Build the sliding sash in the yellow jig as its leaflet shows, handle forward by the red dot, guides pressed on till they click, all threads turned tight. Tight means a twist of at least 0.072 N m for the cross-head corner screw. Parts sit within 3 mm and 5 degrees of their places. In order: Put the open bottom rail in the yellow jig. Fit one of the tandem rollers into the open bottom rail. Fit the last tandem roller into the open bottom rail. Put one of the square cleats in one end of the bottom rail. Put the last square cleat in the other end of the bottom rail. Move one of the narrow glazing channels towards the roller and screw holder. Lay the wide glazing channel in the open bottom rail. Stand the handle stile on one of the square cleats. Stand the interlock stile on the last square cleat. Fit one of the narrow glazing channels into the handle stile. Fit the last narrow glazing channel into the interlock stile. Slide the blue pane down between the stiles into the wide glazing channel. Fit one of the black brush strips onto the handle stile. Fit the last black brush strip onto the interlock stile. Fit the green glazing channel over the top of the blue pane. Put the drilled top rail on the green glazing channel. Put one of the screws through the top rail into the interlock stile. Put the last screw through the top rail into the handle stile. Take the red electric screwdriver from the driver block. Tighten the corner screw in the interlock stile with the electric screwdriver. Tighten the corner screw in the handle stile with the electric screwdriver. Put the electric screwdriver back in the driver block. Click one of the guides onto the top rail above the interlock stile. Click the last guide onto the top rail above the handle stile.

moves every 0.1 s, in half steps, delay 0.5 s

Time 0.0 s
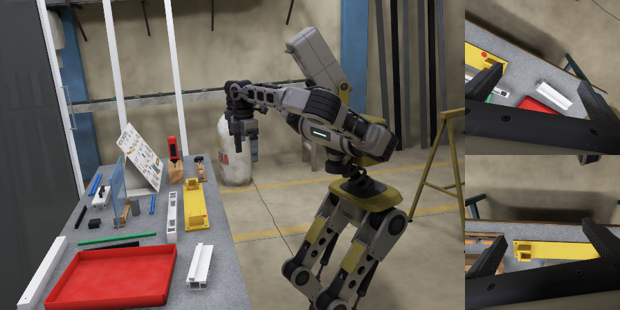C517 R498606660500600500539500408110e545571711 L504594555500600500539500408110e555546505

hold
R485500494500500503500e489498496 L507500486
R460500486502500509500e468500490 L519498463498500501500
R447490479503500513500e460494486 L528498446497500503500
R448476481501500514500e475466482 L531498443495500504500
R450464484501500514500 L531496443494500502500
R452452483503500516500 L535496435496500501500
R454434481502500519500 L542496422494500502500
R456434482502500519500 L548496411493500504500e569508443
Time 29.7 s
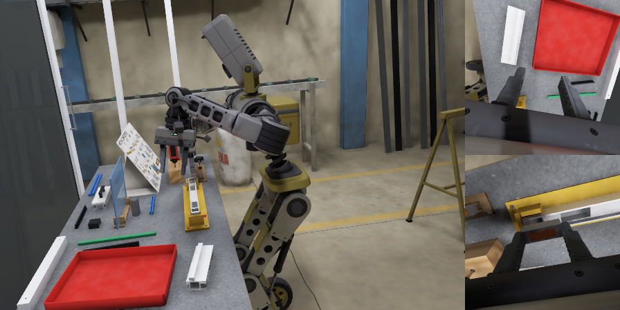C517 R444640658500600501513501401053e455603724 L448589516482597484402482506050e520562497

hold
R501500502
R501502502
R501518502501500502500
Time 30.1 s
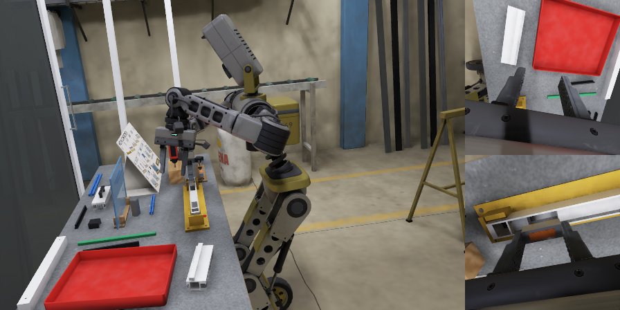C517 R444645647500600500513500401053e449600719 L448589516481597484402482506050e520562497

R501534502
R503534500
R501530502
R500526500
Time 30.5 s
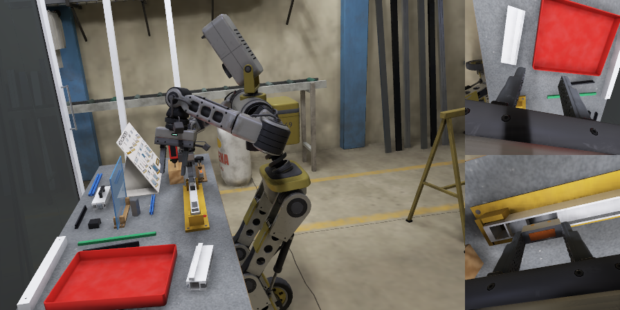C517 R444645648500600499513499401053e449600719 L448589516482597484402482506050e520562497

R501524502
R500516500
hold
hold
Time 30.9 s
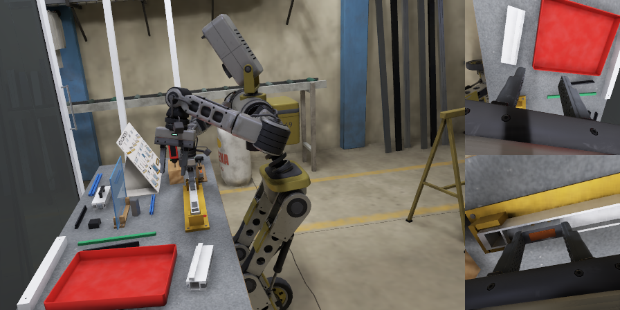C517 R444652648499600500513500401053e451602719 L448589516482597484402482506050e520562497

R500500500500500500510
hold
hold
hold
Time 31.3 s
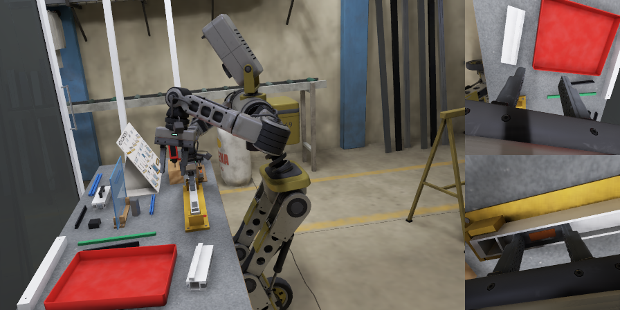C517 R444656648500600500513500401053e452603720 L448589516481597484402482506050e520562497

R500476500
R501454504
R503454532
R505468563
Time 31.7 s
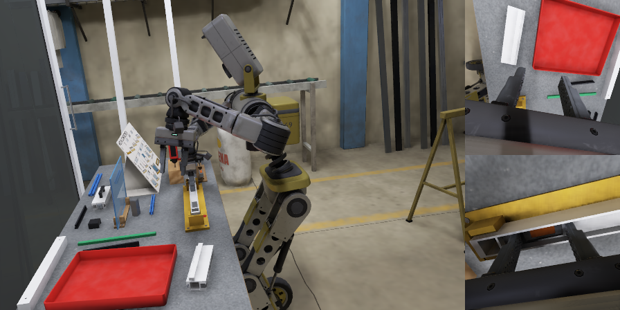C517 R444656648500600500513500401063e452603720 L448589516481597484402482506050e520562497

R507484587
R508498597
R509506602
R508506605
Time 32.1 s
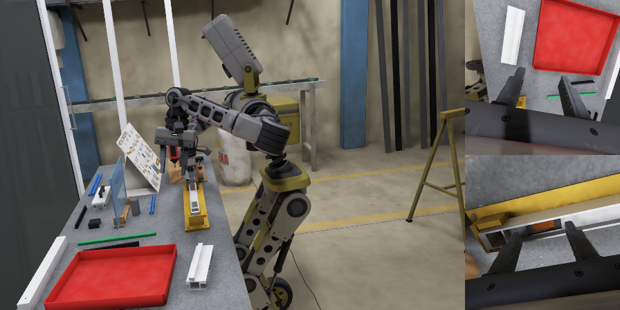C517 R444648651499600500513500401063e452600722 L448589516482597484402482506050e520562497

R508506605
R509506602
R508506597
R508504592
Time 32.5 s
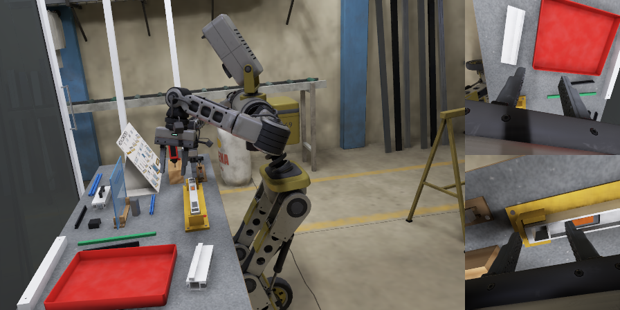C517 R446647671499600500513500401063e466591740 L448589516481597484402482506050e520562497

R506504573
R504502551
R503502526
R502500509
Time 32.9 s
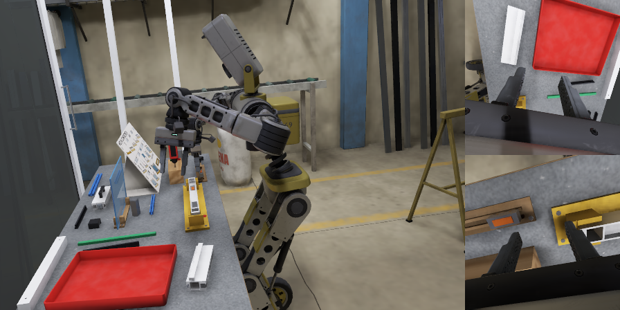C517 R448648693499600500513500401063e486577753 L448589516481597484402482506050e520562497

hold
hold
R499514498500500497500
R500530500
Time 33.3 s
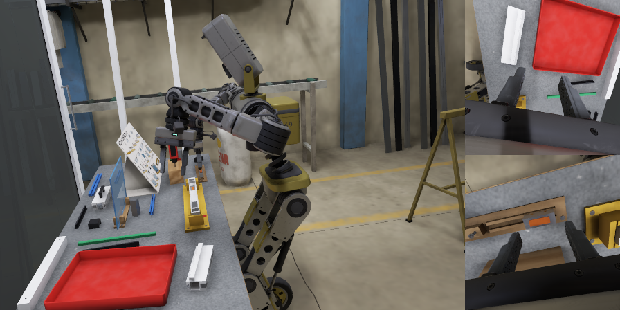C517 R449649705499600500513500401063e495569755 L448589516481597484402482506050e520562497

R500536500
R502534499
R502532499
R500528500
R500516500
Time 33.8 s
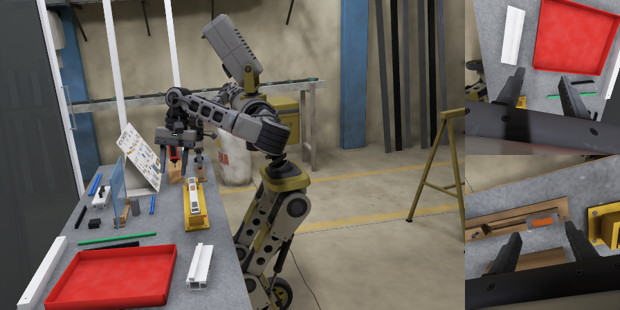C517 R449651705501600500513500401063e494570755 L448589516481597484402482506050e520562497

hold
hold
R500498500500500500460
R498500501500500500460
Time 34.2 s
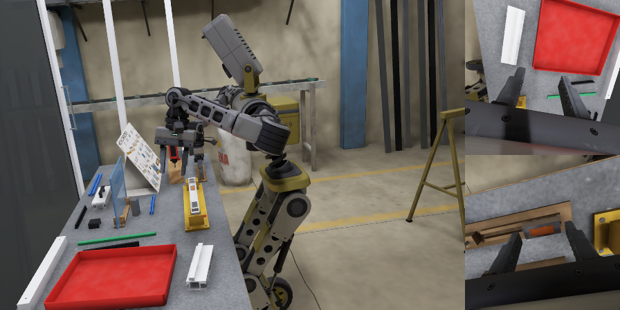C517 R449658705501600500513500401063e491573754 L448589516481597484402482506050e520562497

R500500500500500500460
R500500500500500500490
R500500500500500500490
R500500500500500500490
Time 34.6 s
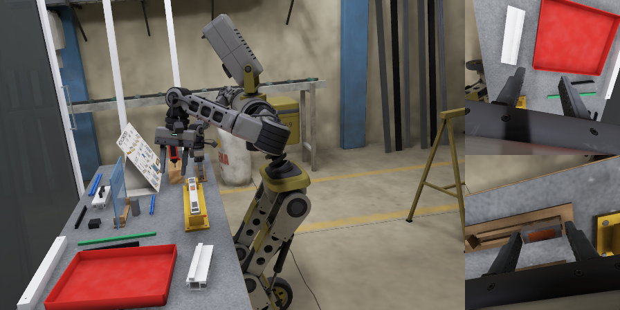C517 R449659705501600500513500401062e491573754 L448589516481597484402482506050e520562497

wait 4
R500474500
R501450494
R499442467
R499446436
R498454413
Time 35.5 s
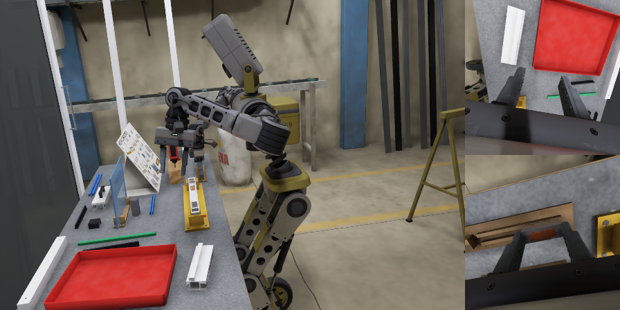C517 R449659705501600500513500401053e491574754 L448589516481597484402482506050e520562497

R500462402
R501470398e406556455
R502476395
R500486393
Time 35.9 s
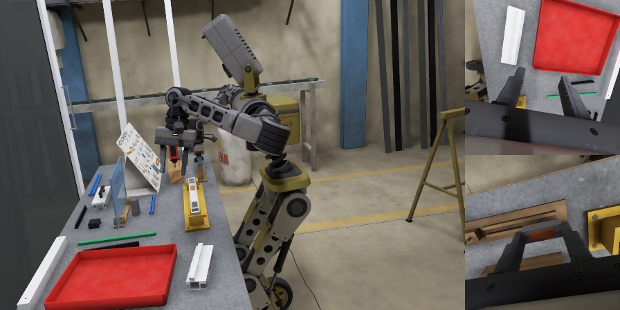C517 R449649700501600500513500401053e490574754 L448589516481597484402482506050e520562497

R501494391
R501498391
R501500391498500501500
R502500392e428512394
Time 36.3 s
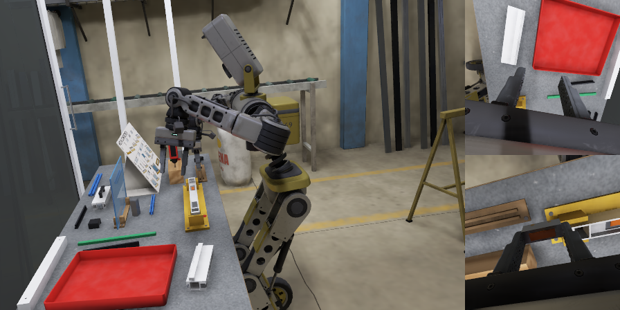C517 R449641679501600500513500401053e470586745 L448589516482597484402482506050e520562497

R502500392e435496393
R501498391e444484391
R501498391e457488391
R500500393
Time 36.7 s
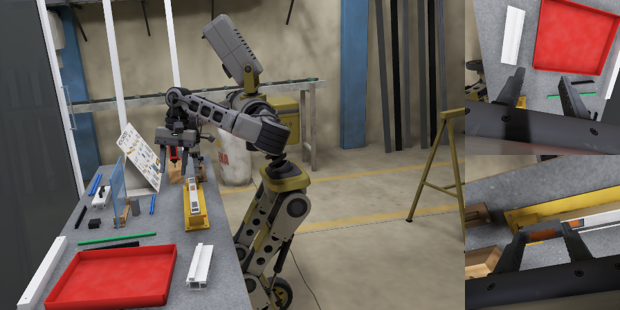C517 R449640655501600500513500401053e451597723 L448589516482597484402482506050e520562497

R500500393
R500500399498500501500
R502506411
R500520443
